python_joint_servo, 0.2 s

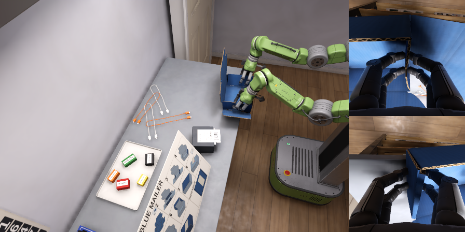R joints -3 -3 61 49 49 -116 -51, 587 -125 30, 19 19 -96, -10 98 18, 20, tips 18 -2 144, 18 34 146, -18 32 146, -18 -1 144. L joints -13 -3 44 73 33 -115 -38, 588 109 40, 37 2 -93, -4 100 0, 0, tips 18 6 145, 18 -10 142, -18 -9 142, -18 9 142. Torso joints 681. Base. Camera 579 966 1036, 27 -55 -79, -94 -32 -9
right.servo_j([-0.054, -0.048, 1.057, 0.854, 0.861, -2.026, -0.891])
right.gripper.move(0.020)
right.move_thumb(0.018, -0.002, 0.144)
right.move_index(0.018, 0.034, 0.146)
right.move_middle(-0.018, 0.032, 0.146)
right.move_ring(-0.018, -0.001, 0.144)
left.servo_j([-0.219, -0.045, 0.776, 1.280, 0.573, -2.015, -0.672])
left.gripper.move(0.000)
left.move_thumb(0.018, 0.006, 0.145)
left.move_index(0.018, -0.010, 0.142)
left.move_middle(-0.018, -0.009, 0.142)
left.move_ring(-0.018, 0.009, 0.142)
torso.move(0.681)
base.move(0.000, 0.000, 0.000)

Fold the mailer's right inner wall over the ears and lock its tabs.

right.servo_j([-0.055, -0.048, 1.058, 0.852, 0.861, -2.028, -0.889])
right.gripper.move(0.005)
right.move_thumb(0.018, 0.018, 0.131)
right.move_index(0.018, -0.003, 0.132)
right.move_middle(-0.018, -0.006, 0.131)
right.move_ring(-0.018, 0.030, 0.122)
left.servo_j([-0.182, -0.042, 0.855, 1.244, 0.712, -2.134, -0.591])
left.gripper.move(0.003)
left.move_thumb(0.018, 0.007, 0.144)
left.move_index(0.018, -0.013, 0.142)
left.move_middle(-0.018, -0.010, 0.142)
left.move_ring(-0.018, 0.011, 0.142)
